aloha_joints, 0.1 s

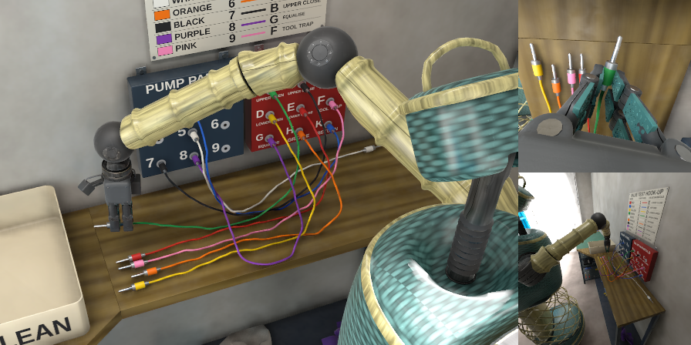R joints 117 -10 48 73 -45 -57 -6, 777 268 893, 3 5 -100, 92 -40 1, 14. Torso joints 589. Base. Camera -369 601 2007, 65 -40 -64, -52 -86 1
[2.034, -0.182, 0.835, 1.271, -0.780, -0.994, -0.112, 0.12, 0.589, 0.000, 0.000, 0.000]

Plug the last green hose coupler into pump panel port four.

[2.072, -0.184, 0.813, 1.269, -0.728, -1.007, 0.016, 0.00, 0.589, 0.000, 0.000, 0.000]
